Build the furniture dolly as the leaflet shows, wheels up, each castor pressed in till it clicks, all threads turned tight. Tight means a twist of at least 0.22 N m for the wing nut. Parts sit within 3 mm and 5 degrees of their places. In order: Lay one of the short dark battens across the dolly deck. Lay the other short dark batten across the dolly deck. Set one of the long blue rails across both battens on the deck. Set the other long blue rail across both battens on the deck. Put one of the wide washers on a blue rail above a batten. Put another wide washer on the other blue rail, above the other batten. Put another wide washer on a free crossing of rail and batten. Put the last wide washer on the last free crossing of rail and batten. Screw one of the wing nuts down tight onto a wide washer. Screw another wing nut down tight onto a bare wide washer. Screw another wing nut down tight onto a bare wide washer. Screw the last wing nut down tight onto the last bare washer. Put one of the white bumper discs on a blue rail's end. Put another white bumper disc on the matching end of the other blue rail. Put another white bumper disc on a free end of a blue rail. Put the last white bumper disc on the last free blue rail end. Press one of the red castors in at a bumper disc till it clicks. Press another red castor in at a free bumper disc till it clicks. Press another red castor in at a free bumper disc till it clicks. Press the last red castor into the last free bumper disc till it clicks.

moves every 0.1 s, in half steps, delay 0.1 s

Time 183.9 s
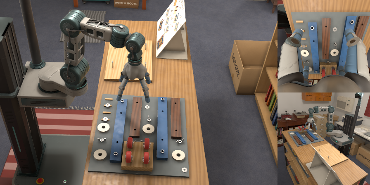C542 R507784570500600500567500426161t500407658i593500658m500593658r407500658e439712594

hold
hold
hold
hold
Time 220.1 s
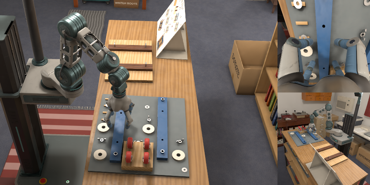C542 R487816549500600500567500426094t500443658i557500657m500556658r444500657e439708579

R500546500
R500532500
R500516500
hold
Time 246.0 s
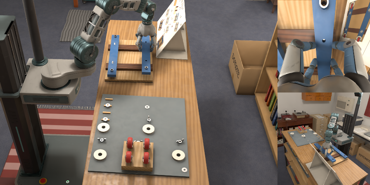C542 R520811699499600499570500429066t500458656i543500657m500543657r458500657e470720657

Rm502463484
Rm502463484
Rm502463484
Rm502463484
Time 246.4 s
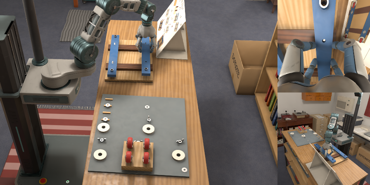C542 R520813699499600499570500429066t500458656i543500657m500543657r458500657e470720657

Rm502462484
Rm502462484
Rm502463484
Rm502463484
R500502500m502463484
R500510500t500523493m502462484
R500518500m502462484
R500518500m502462484
R500516500m502463484
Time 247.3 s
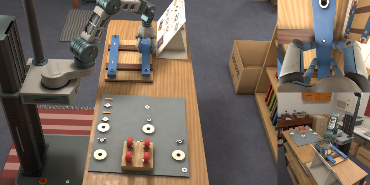C542 R520815699499600499570500429066t500458657i543500657m500543657r458500657e471721658

Rm502463484
Rm502463484
Rm502463484
Rm502463484
R498502499t500517495i471500489m502471489r528500490
Rt500506499i490500498m501490498r510500498
Rt500499500i501500500m500501500r499500500
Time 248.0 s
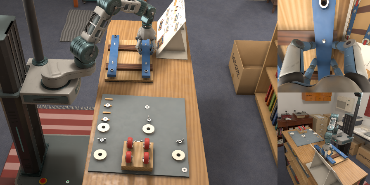C542 R520816699499600499570500429068t500457657i544500657m500544657r457500657e471721658

Rt500497500i503500500m500503500r497500500
Rt500496500i504500500m500504500r496500500
hold
Rt500498500
hold
Rt500499500r498500500
Rt500498500m500501500
Ri501500500r498500500
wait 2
R501492498
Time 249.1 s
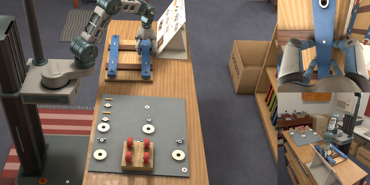C542 R520817699499600499570499429079t500451657i549500657m500549657r451500657e471721658

R501478498
R500458500
R500446500
R500454500e491490485
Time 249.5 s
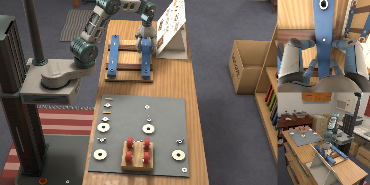C542 R520810699499600499570499429079t500451657i549500657m500549657r451500657e469719656

R500470500
R498488499
hold
R500502500
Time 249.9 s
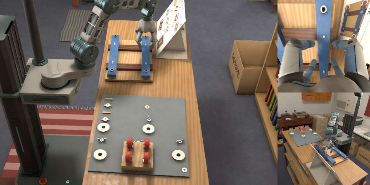C542 R520804699499600499570499429079t500451657i549500657m500549657r451500657e468718655

R501502498
hold
hold
Rt500497501i505500501m500503501r495500501
Rt500487503i523500503m500513503r480500502
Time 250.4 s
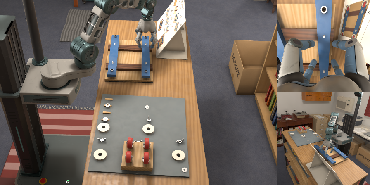C542 R520804699499600499570499429081t500450657i550500657m500550658r450500657e468718655

Rt500475503i548500498m500529503r453500498
Rt500468501i558500487m500537500r441500487
Rt500471498i545500485m500532497r454500485
Rt500481497i527500486r472500486
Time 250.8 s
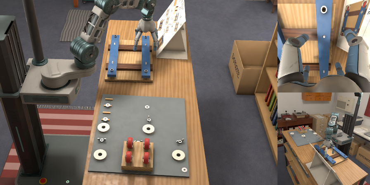C542 R520804699499600499570499429150t500416660i606500651m500585660r394500651e468718655

Ri513500491r486500491
Ri511500491r492500494
Rr493500494
R496502491t500512500i505500496m500488500
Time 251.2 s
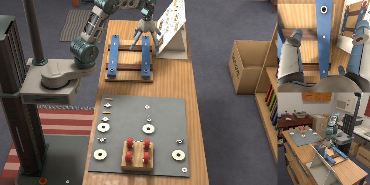C542 R520804699499600499570499429161t500407658i623500639m500593658r380500641e468718655

R492502476500498500500m500488500r496500497
R486502448t500510499m500489499
R477502417500496500500t500510499m500490499
R473500390500492500500t500511500m500489500
